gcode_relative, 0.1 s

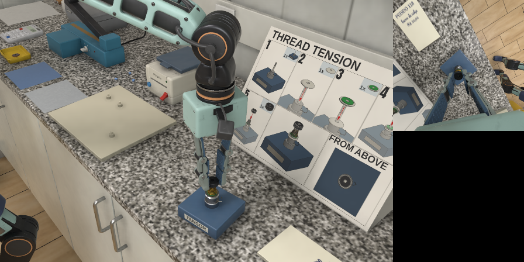R 665 -213 107, 0 1 -100, -96 -27 0, 23. Base. Camera 551 -779 621, 12 81 -58, 99 -15 0

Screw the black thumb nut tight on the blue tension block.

G91 G1 X0.0 Y0.0 Z0.0 A-0.1 B0.0 C-11.8 S15.2
